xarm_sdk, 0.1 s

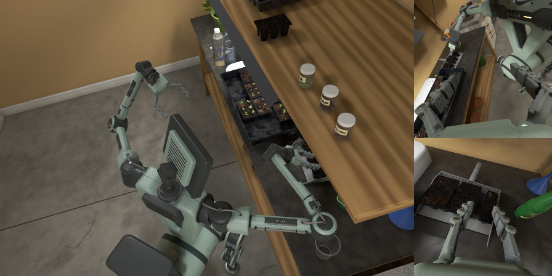R 537 -415 109, 55 -59 -59, -73 -68 0, 48. L 412 181 320, -24 -81 -53, -87 42 -25, 116. Camera -306 -531 1301, 49 40 -77, 50 -86 -12
right.set_servo_cartesian([536.7, -414.9, 108.9, 179.6, -53.6, -46.8])
right.set_gripper_position(350)
left.set_servo_cartesian([412.1, 181.2, 320.4, -154.7, -53.7, -136.9])
left.set_gripper_position(850)

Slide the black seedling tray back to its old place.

right.set_servo_cartesian([538.6, -385.0, 117.9, 180.0, -50.0, -38.6])
right.set_gripper_position(255)
